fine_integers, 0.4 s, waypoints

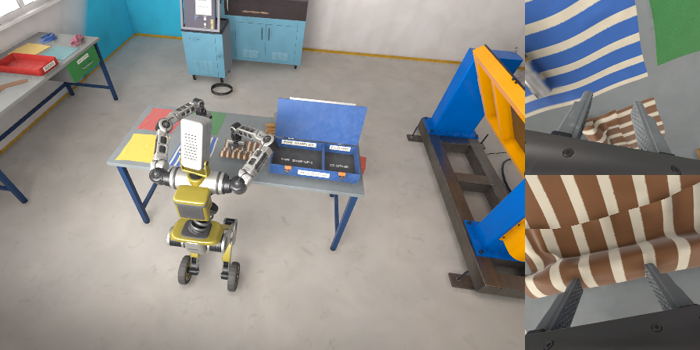R 453 -133 47, 1 0 -100, -2 -100 0, 80. L 567 98 124, 0 -17 -99, 81 -57 10, 50. Base. Camera -967 -460 1386, 68 7 -73, 13 -99 2
45278,-13287,4731,31412,-344,114,8009,56730,9766,12370,26584,13647,-1202,4983,0,0,0

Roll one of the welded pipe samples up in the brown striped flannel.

47327,-13519,4231,31361,-265,-9,8010,56790,9732,12392,26588,13654,-1220,4983,21,8,2
